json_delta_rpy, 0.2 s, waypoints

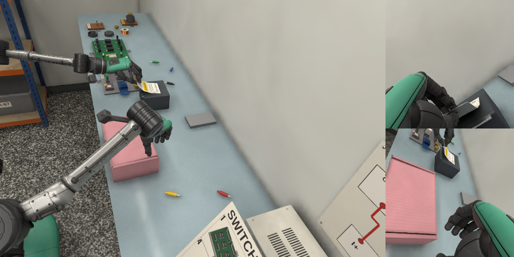R 623 -156 165, 3 0 -100, 46 89 1, 39, tips 15 20 125, 21 74 125, 4 73 125, -13 75 122, -27 76 109. L 677 255 122, 63 -3 -78, -78 3 -63, 0, tips 15 -40 124, 20 -51 125, 4 -53 125, -12 -49 121, -28 -51 110. Base. Camera 475 -693 742, 34 66 -67, 92 -37 11

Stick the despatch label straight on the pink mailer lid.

{"right": {"position": {"x": -0.4, "y": -0.1, "z": 0.4}, "grip": 0.41, "thumb": {"thumb_x": 0.1, "thumb_y": -0.3, "thumb_z": 0.0}, "index": {"index_x": 0.0, "index_y": 0.2, "index_z": 0.0}, "middle": {"middle_x": 0.2, "middle_y": 0.5, "middle_z": 0.0}, "ring": {"ring_x": 0.0, "ring_y": -0.2, "ring_z": 0.0}, "little": {"little_x": 0.1, "little_y": -0.2, "little_z": 0.0}}, "left": {"position": {"x": -4.0, "y": -4.1, "z": 50.3}, "rotation": {"roll": -0.3, "pitch": -7.8, "yaw": 0.5}, "thumb": {"thumb_x": 1.1, "thumb_y": -8.0, "thumb_z": -3.1}, "index": {"index_x": 0.2, "index_y": 5.7, "index_z": -2.3}, "middle": {"middle_x": 0.5, "middle_y": 2.4, "middle_z": -0.6}, "ring": {"ring_x": 0.4, "ring_y": 0.7, "ring_z": -0.4}, "little": {"little_x": 0.0, "little_y": 0.7, "little_z": 0.0}}, "base": {"forward": 0.1, "left": -0.1, "turn_left": 0.0}}
